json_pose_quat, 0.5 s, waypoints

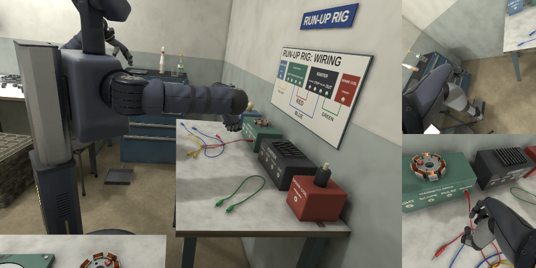R 639 -162 90, 30 28 -91, 16 -96 -25, 11, tips 18 28 106, 18 66 108, 7 43 74, -10 40 66, -22 39 60. L 366 489 318, 0 0 -100, -100 0 0, 96, tips 15 12 123, 21 -106 124, 4 -106 125, -13 -107 122, -28 -104 102. Base. Camera -234 -835 494, 65 66 -38, 74 -67 11
{"right": {"position": [0.639, -0.162, 0.090], "rotation": [0.136, -0.976, -0.057, -0.161], "gripper": 0.011, "thumb": [0.018, 0.028, 0.106], "index": [0.018, 0.066, 0.108], "middle": [0.007, 0.043, 0.074], "ring": [-0.010, 0.040, 0.066], "little": [-0.022, 0.039, 0.060]}, "left": {"position": [0.366, 0.489, 0.318], "rotation": [0.000, 0.707, -0.707, 0.000], "gripper": 0.096, "thumb": [0.015, 0.012, 0.123], "index": [0.021, -0.106, 0.124], "middle": [0.004, -0.106, 0.125], "ring": [-0.013, -0.107, 0.122], "little": [-0.028, -0.104, 0.102]}, "base": [0.000, 0.000, 0.000]}

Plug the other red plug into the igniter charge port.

{"right": {"position": [0.647, -0.131, 0.080], "rotation": [0.123, -0.927, -0.326, -0.142], "thumb": [0.017, 0.027, 0.107], "middle": [0.007, 0.043, 0.075], "little": [-0.021, 0.039, 0.060]}}
